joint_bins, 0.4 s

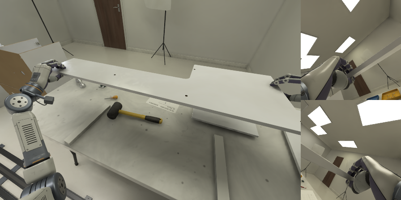R joints -9 56 32 96 -37 40 113, 534 -475 289, 77 50 -39, 39 10 91, 9, tips 13 32 123, 20 54 123, 4 57 124, -13 58 121, -28 58 109. L joints 27 19 28 97 68 -43 -44, 670 427 277, 91 -16 -39, -39 3 -92, 9, tips 13 -41 123, 21 -64 124, 4 -65 123, -12 -65 121, -27 -66 109. Torso joints 587. Base. Head 1 41. Camera 137 0 566, 75 1 -66, 1 -100 0

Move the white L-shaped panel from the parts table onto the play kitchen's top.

128 129 127 129 128 127 129 0 128 128 128 128 128 128 128 128 128 128 128 128 128 128 128 128 128 128 126 130 128 127 0 128 128 128 128 128 128 128 128 128 127 129 128 128 128 128 128 131 136 128 128 128
